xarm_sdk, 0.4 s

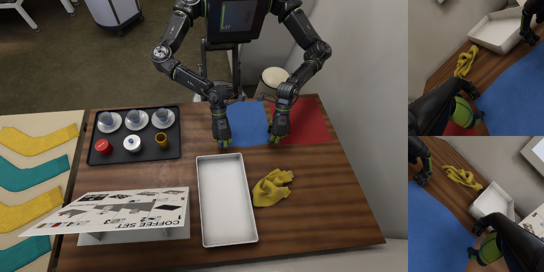R 631 -117 33, 0 0 -100, 99 14 0, 32, tips 15 23 124, 24 71 125, 6 71 125, -10 40 66, -22 39 59. L 631 105 28, -1 0 -100, -99 14 1, 32, tips 15 -23 124, 23 -70 125, 6 -70 125, -10 -40 67, -21 -39 60. Base. Camera 987 -245 802, -44 5 -90, 9 100 1
right.set_servo_cartesian([630.6, -117.3, 33.0, 179.8, -0.3, 98.3])
right.set_gripper_position(287)
right.move_thumb(15.2, 23.1, 123.9)
right.move_index(23.6, 70.5, 125.2)
right.move_middle(6.1, 70.5, 125.3)
right.move_ring(-9.9, 40.0, 66.4)
right.move_little(-21.7, 39.0, 59.3)
left.set_servo_cartesian([630.8, 104.6, 27.8, 179.6, 0.2, -97.9])
left.set_gripper_position(284)
left.move_thumb(15.1, -23.2, 124.4)
left.move_index(23.4, -70.4, 125.0)
left.move_middle(6.3, -70.3, 124.8)
left.move_ring(-9.9, -40.3, 66.5)
left.move_little(-20.8, -39.0, 59.7)
base.move(0.0, 0.0, 0.0)

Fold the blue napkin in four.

right.set_servo_cartesian([630.3, -115.5, 32.8, 179.9, -0.2, 98.3])
right.set_gripper_position(290)
right.move_thumb(14.8, 23.1, 124.0)
right.move_index(23.6, 70.7, 125.2)
right.move_middle(6.0, 70.7, 125.3)
right.move_ring(-9.9, 40.1, 66.6)
right.move_little(-21.4, 39.0, 59.6)
left.set_servo_cartesian([631.3, 105.9, 27.6, 179.6, 0.2, -97.9])
left.set_gripper_position(287)
left.move_thumb(15.2, -23.0, 124.4)
left.move_index(23.4, -70.4, 124.9)
left.move_middle(7.0, -70.6, 125.2)
left.move_ring(-9.9, -40.3, 66.7)
left.move_little(-20.8, -39.0, 59.8)
base.move(0.2, -0.2, 0.0)
